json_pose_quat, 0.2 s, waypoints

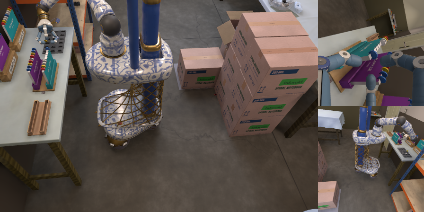R 445 -63 926, -17 94 -31, 75 32 57, 35, tips 0 -26 132, 22 13 133, -23 13 132. Base. Camera -21 1178 1915, -12 -58 -80, -99 12 6
{"arm": {"position": [0.445, -0.063, 0.926], "rotation": [0.306, -0.296, -0.754, -0.500], "gripper": 0.035, "thumb": [0.000, -0.026, 0.132], "index": [0.022, 0.013, 0.133], "middle": [-0.023, 0.013, 0.132]}, "base": [0.000, 0.000, 0.000]}

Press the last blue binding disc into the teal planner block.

{"arm": {"position": [0.445, -0.062, 0.931], "rotation": [0.278, -0.267, -0.807, -0.448], "thumb": [0.000, -0.025, 0.132], "index": [0.022, 0.012, 0.133]}}
